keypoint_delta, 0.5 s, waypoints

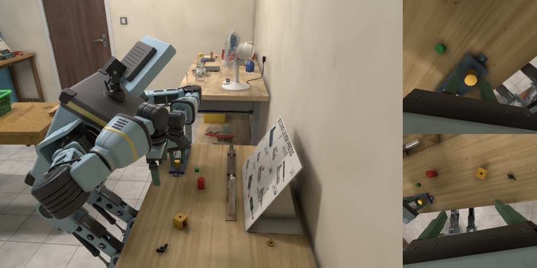R -139 520 827, 2 98 19, -9 19 -98, 110. L -114 689 1149, 0 100 1, -93 1 -38, 39. Base. Camera 732, 0 43 90, 100 1 0

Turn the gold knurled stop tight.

R500500500 L499500499554500465445500538 B500500500
